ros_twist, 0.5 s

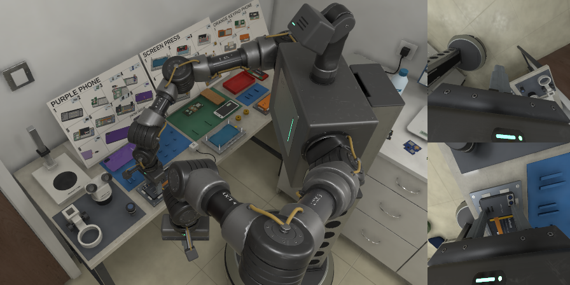R 567 -31 858, 0 0 -100, 66 -75 0, 53. L 440 333 1106, 0 0 -100, 100 -9 0, 0. Base. Camera 411 741 1967, -6 -66 -75, -100 9 0

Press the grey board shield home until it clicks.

right_twist: {linear: {x: 0.005, y: 0.009, z: -0.005}, angular: {x: 0.00, y: 0.00, z: 0.00}}
right_gripper: {position: 0.000}
left_twist: {linear: {x: 0.000, y: 0.000, z: 0.000}, angular: {x: 0.00, y: 0.00, z: 0.00}}
left_gripper: {position: 0.000}
cmd_vel: {linear: {x: 0.000, y: 0.000}, angular: {z: 0.000}}
